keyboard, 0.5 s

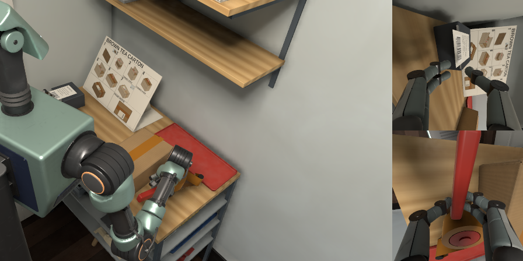R 36 1103 859, -22 96 14, -74 -26 62, 16, tips 0 -18 145, 12 17 146, -12 14 146. L -499 1089 1290, 59 39 71, 38 -90 19, 26, tips 0 23 146, 12 -21 146, -12 -21 147. Base. Camera 1178, 11 67 74, 99 -16 0

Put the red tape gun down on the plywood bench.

R> d3 f30 s15 k2 q6 l11 x15 L> a16 f8 w14 k6 q6
